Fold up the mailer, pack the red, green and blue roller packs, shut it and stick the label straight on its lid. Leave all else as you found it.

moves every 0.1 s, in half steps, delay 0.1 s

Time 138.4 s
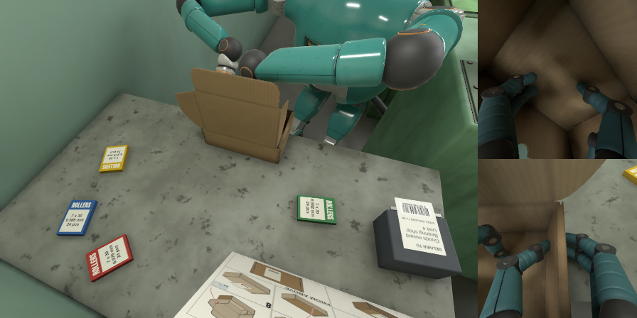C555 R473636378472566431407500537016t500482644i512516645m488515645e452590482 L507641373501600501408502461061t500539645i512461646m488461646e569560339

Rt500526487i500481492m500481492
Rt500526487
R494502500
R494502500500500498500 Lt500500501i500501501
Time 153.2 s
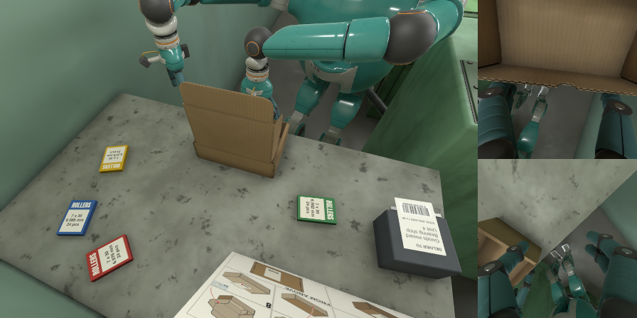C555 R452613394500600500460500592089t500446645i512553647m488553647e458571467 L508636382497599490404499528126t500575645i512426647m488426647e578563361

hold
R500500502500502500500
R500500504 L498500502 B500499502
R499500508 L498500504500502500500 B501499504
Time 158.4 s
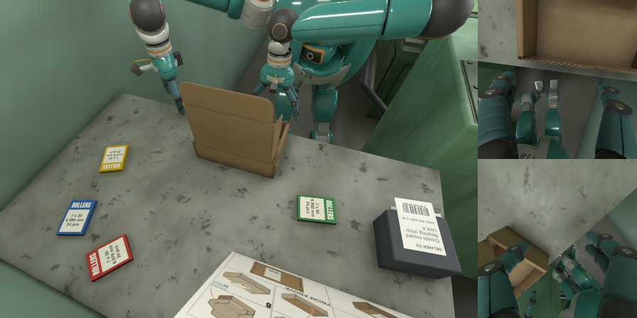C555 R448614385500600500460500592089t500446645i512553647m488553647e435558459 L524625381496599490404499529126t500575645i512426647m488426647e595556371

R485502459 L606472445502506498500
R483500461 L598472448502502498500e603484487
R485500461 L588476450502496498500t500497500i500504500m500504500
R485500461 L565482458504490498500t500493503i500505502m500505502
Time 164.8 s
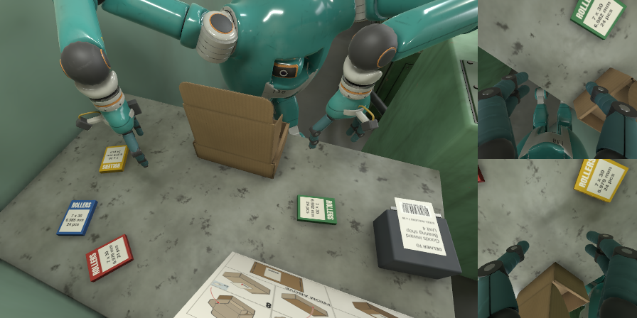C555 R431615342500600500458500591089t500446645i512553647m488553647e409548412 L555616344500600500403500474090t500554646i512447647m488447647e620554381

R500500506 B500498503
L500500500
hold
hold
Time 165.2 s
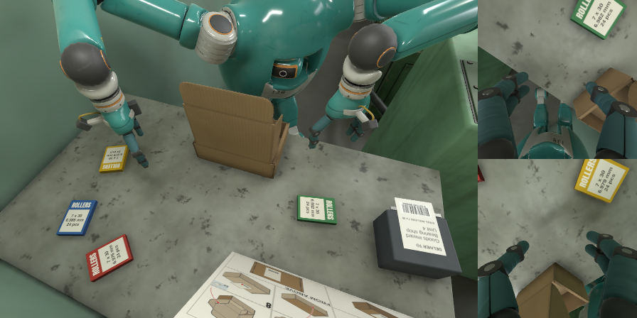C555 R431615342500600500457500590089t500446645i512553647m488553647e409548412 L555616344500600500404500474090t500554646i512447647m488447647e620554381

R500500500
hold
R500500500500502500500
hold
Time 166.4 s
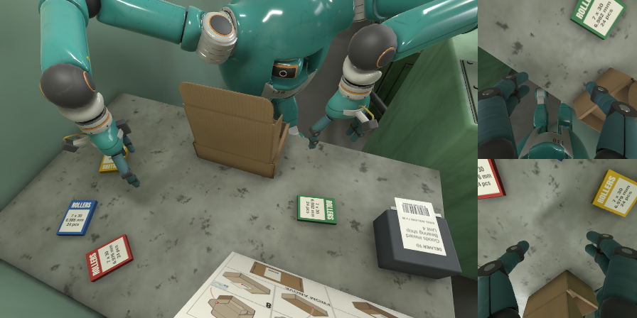C555 R427617325500600500456500590090t500446645i512553647m488553647e408550400 L555616344500600500404500474090t500554646i512447647m488447647e620554381

R472516378498494502500
R472514376498494502500
R472512378498494502500
R475512392498494502500
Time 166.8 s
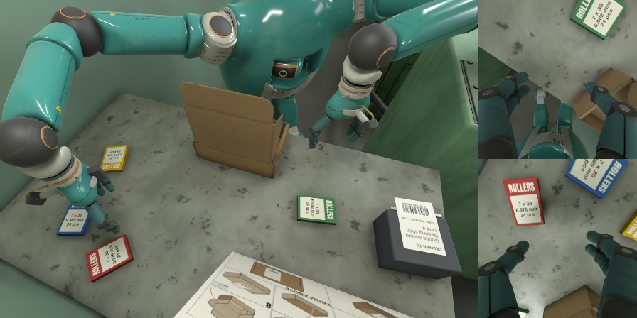C555 R421620299501600501452500588090t500446645i512553647m488553647e412560376 L555616344500600500404500474090t500554646i512447647m488447647e619554381

R481510415
R490504453
R497500484
hold
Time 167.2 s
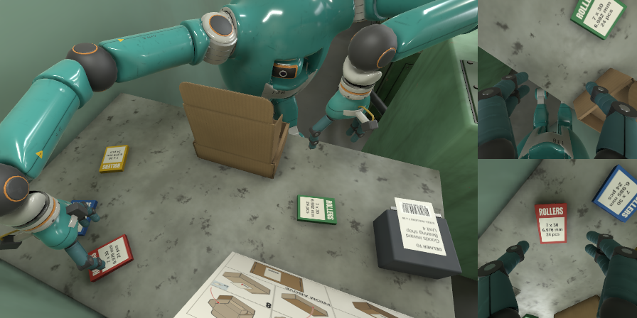C555 R418622284500600501450499587090t500446645i512553647m488553647e421569358 L555616344500600500404500474090t500554646i512447647m488447647e620554381

hold
hold
R503530492
R507560485500502500500t500504500i500496500m500496500e509514485
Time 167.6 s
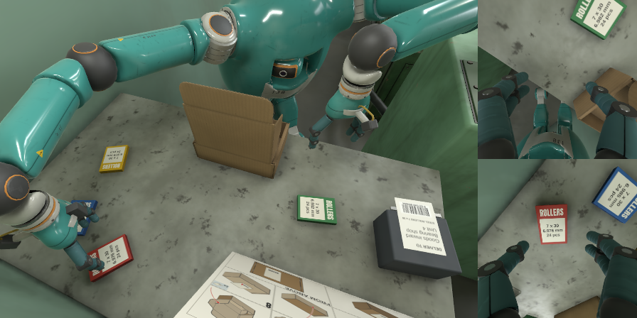C555 R418622284500600500450500587090t500446645i512553647m488553647e421569359 L555616344500600500404500474090t500554646i512447647m488447647e620554381

R509568485t500508500
R505558490t500503500i500498500m500497500
R504552496t500506500i500496500m500495500
R502544498t500513500i500489500m500489500
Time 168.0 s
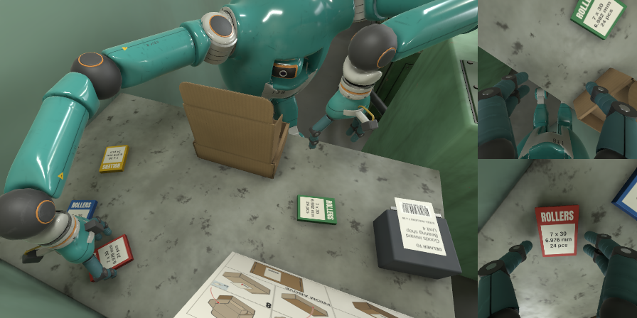C555 R419636281500600500451500587081t500451646i512550647m488549647e423573356 L555616344500600500404500474090t500554646i512447647m488447647e620554381

R500526500t500500501i500498500m500498500
Rt500494500i500503500m500504500
Rt500490500
Rt500492499
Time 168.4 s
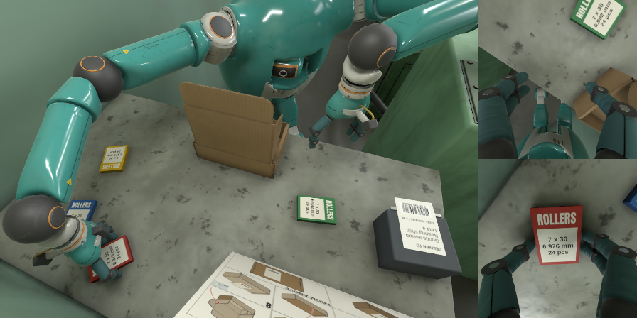C555 R419640281500600500451500587077t500453646i512547647m488547647e423575356 L555616344500600500404500474090t500554646i512447647m488447647e620554381

Rt500503500i500496500m500495500
Rt500513500i500488500m500488500
hold
Rt500500499i500500499m500500499
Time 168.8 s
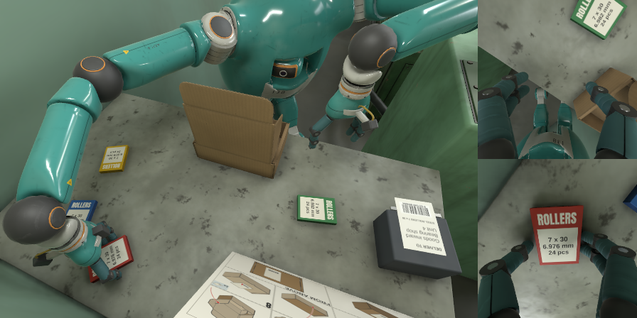C555 R419640281500600500451500587069t500456646i512542647m488542647e423575355 L555616344500600500404500474090t500554646i512447647m488447647e620554381

Rt500508499i500495499m500494499
Rt500521496i500485498m500485498
Rt500531493i500477496m500477496
hold
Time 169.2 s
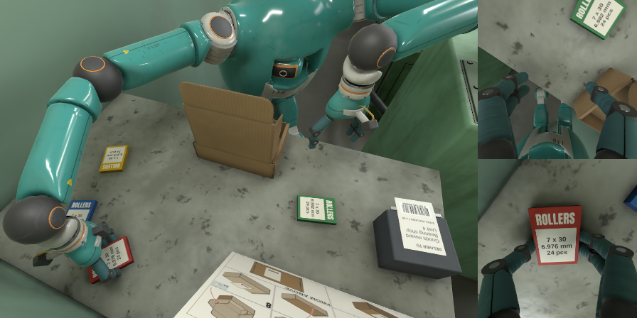C555 R419640281500600500451500587063t500459645i512539646m488539646e423575355 L555616344500600500404500474090t500554646i512447647m488447647e620554381

Rt500532492i500474495m500474495
Rt500531492i500475495m500475495
Rt500529493i500476496m500476496
R500496500t500528494i500478496m500478496
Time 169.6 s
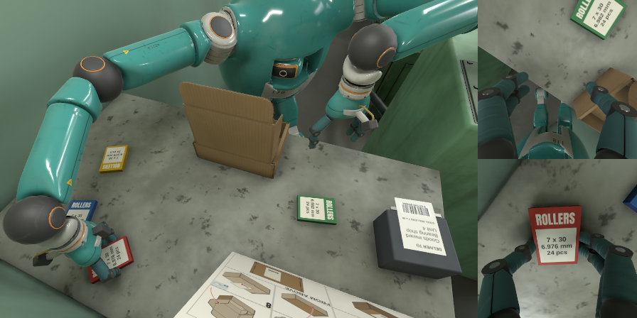C555 R419640281500600500451500587062t500460645i512538646m488538646e423575355 L555616344500600500404500474090t500554646i512447647m488447647e620554381

R500468502t500527494
R502434506i500479496m500479496
R505406516t500526494
R508396529500502500500
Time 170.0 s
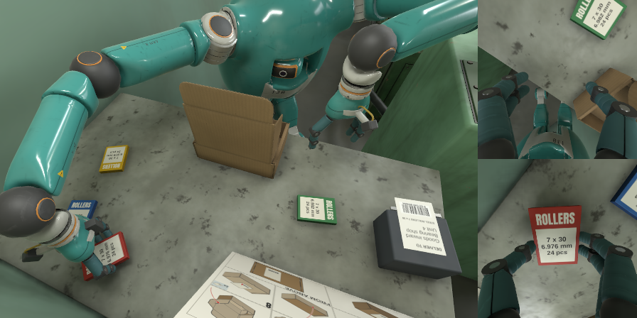C555 R419631282500600500451500587062t500459645i512538646m488538646e422573356 L555616344500600500404500474090t500554646i512447647m488447647e620554381

R511418561
R516452593500504500500
R519478613500506498500
R522490619502506498500e463452605
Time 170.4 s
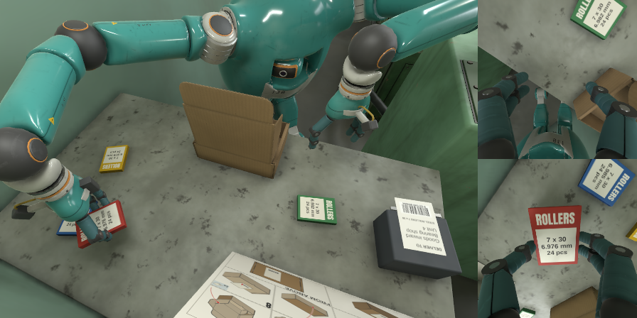C555 R422616297499600499453501588062t500459645i512538646m488538646e415563369 L555616344500600500404500474090t500554646i512447647m488447647e620554381

R522496619e471462605
R524498618502504498500e481464604
R522496619502506498500e489464605
R522496615502506498500e497470603
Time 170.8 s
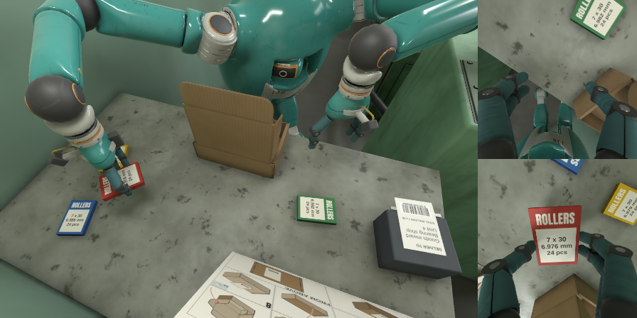C555 R427616323499600499456500590062t500459645i512538646m488538646e409554392 L555616344500600500404500474090t500554646i512447647m488447647e620554381

R520496599502504498500e500478590
R517498579502504500500e504486572
R508498546e503494542
hold
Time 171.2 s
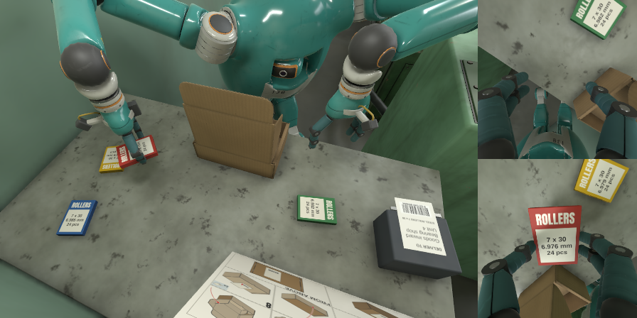C555 R431615342499600499459500591062t500459645i512538646m488538646e408548412 L555616344500600500404500474090t500554646i512447647m488447647e620554381

hold
hold
hold
R502498498 L502500500 B500500499
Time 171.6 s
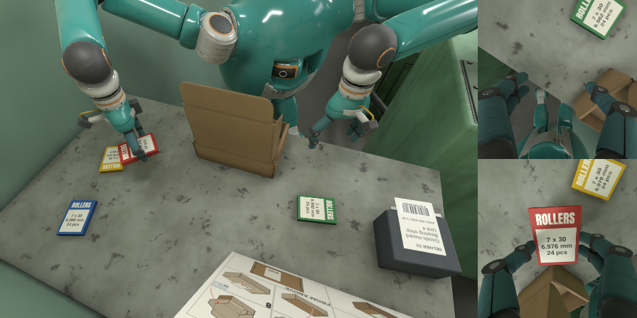C555 R431615343500600500459500591062t500459645i512538646m488538646e409548413 L555616344500600500404500474090t500554646i512447647m488447647e620554381

R503498494 B500501497
R503498490500498500500 L504500498500498500500 B499502496
R505498488500496500500 L506500498500496500500 B499503494
R507498485 L508500499500496500500 B498504492
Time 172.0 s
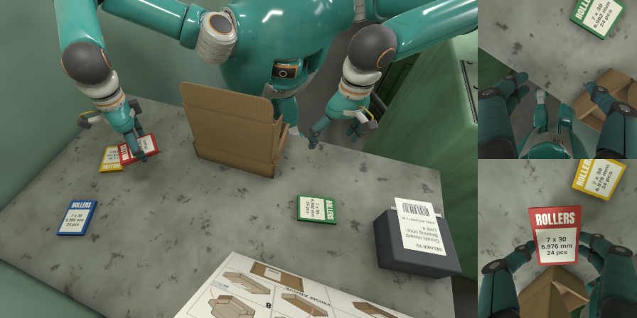C555 R431615342500600500459500591062t500459645i512538646m488538646e409548413 L555616344500600500404500474090t500554646i512447647m488447647e620554381

R508500479500496500500 L508500499500496500500 B498505490
R510500477500496500500 L510500497500496500500 B498506489
R512498473500494500500 L510500495500494500500 B498507487
R512498471498494500500 L512500495500494500500 B498507485
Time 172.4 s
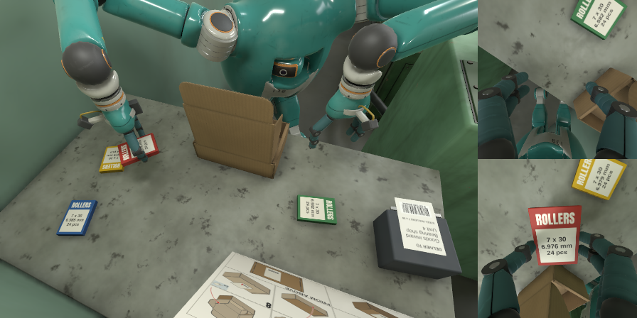C555 R431615343500600500459500591062t500459645i512538646m488538646e409549413 L555616344500600500404500474090t500554646i512447647m488447647e620555380

R513498469498494500500 L512500497500494500500 B497508484
R513498465500492500500 L514500497500494500500 B497508483
R515498463500492500500 L516500497500492500500 B497509481
R517500460500492500500 L516500495500492500500 B497509480
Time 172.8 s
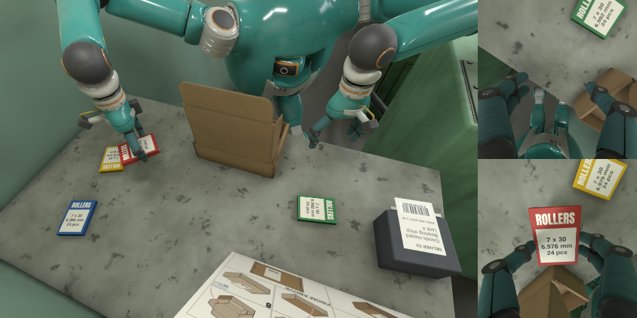C555 R431615342500600500459500591062t500459645i512538646m488538646e409551413 L555616344500600500404500474090t500554646i512447647m488447647e621555379

R517500458500492500500 L515500493500492500500 B497510479
R518498456498492500500 L515500493500490500500 B496511478
R520498454498492500500 L518500495500490500500 B496511477
R520496454500490502500 L520500496500492500500 B496511477
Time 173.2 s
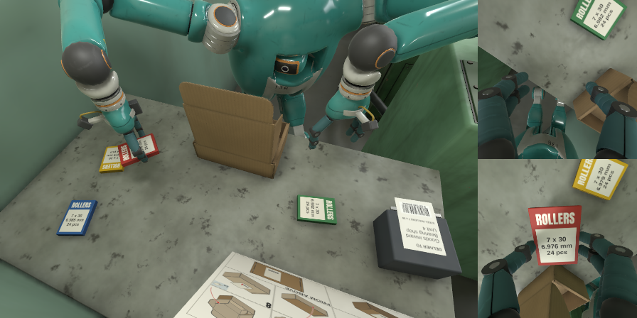C555 R431615342500600500459500591062t500459645i512538646m488538646e410553414 L555616344500600500404500473090t500554646i512447647m488447647e622555376

R518498452500490502500 L518500495500492500500 B496511477
R520500452498490500500 L517500493500490500500 B496512476
R520498452498490500500 L519500492500490500500 B496512476
R520498452500490500500 L520500494500490500500 B496512476
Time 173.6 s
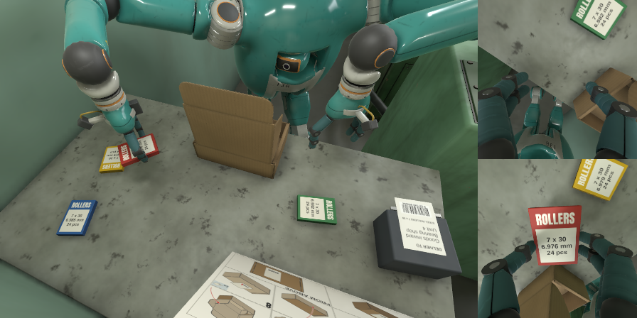C555 R431615343500600500459500591062t500459645i512538646m488538646e412558414 L555616344500600500404500474090t500554646i512447647m488447647e623555374

R520498450500490500500 L520500494500490500500 B496512476
R520500452500490500500 L517500493500490500500 B497512475
R520498452498490500500 L519500492500490500500 B497511476
R520498454498492500500 L517500493500490500500 B496511477
